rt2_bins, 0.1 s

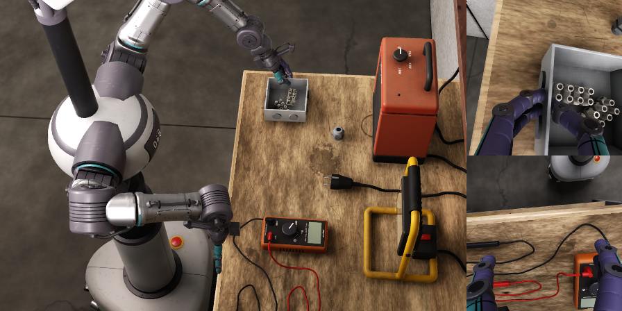R 305 -275 122, 0 0 -100, 0 100 0, 83, tips 0 -50 96, 8 49 97, -8 49 97. L 408 229 49, 52 -13 -84, -1 -99 15, 0, tips 0 5 95, 8 -2 96, -8 -4 96. Camera 483 -949 1492, -11 55 -83, 99 11 -6

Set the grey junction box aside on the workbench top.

0 128 128 128 128 128 128 0 128 128 128 128 128 128 128 128 128 128 128 124 128 129 128 255 128 128 128 128 128 128 128 128 128
